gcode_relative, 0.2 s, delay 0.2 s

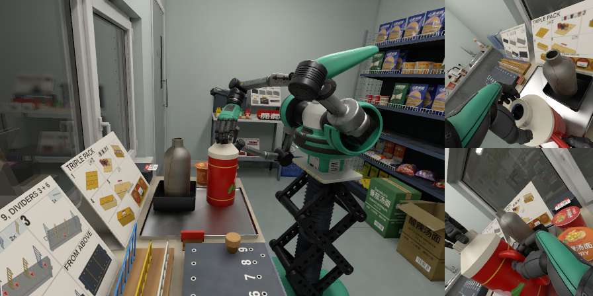R 467 -45 159, 12 98 -13, 99 -12 0, 2, tips 15 37 124, 21 55 125, 4 54 125, -13 50 122, -28 58 109. L 482 40 279, 0 -1 -100, -54 -84 1, 72, tips 15 -3 124, 21 -90 125, 4 -90 125, -13 -91 121, -27 -92 108. Base. Camera 702 979 519, -22 -93 -28, -98 21 6

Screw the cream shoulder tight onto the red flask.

T1 G91 G1 X0.0 Y0.0 Z0.0 A0.0 B0.0 C0.0 S0.7
T2 G91 G1 X-0.2 Y1.6 Z-0.6 A0.2 B0.0 C22.3 S52.5
T2 M100 (thumb) 0.0 -9.8 0.0
T2 M100 (index) 0.0 9.4 0.0
T2 M100 (middle) 0.0 9.2 0.0
T2 M100 (ring) 0.0 9.9 0.0
T2 M100 (little) 0.0 9.4 0.6
